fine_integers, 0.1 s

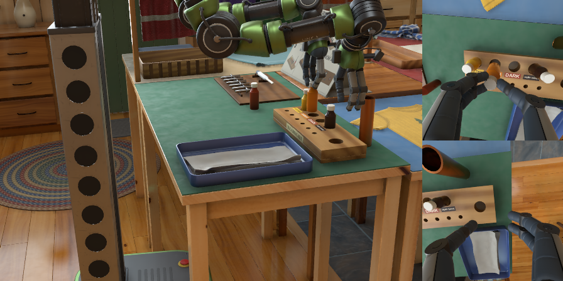R 571 -266 967, 0 0 -100, 11 -99 0, 53, tips 0 -35 145, 12 34 147, -12 34 146. L 563 1 944, -2 8 -100, 11 -99 -8, 12, tips 0 14 145, 12 -15 146, -12 -15 146. Base. Camera 74 -1561 1389, 10 93 -36, 99 -12 -3
57080,-26560,96670,31357,1695,-31,5272,0,-3540,14510,1152,3446,14654,-1152,3438,14622,56345,149,94446,-30577,-1742,185,1215,0,1428,14471,1152,-1501,14615,-1151,-1493,14618,0,0,0

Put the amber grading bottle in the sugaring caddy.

57049,-26565,96687,31349,1694,-36,5328,0,-3539,14514,1151,3484,14659,-1151,3475,14627,56877,131,93881,-30613,-1740,111,25,0,311,14001,1152,-592,14286,-1151,-517,14238,10,-3,0
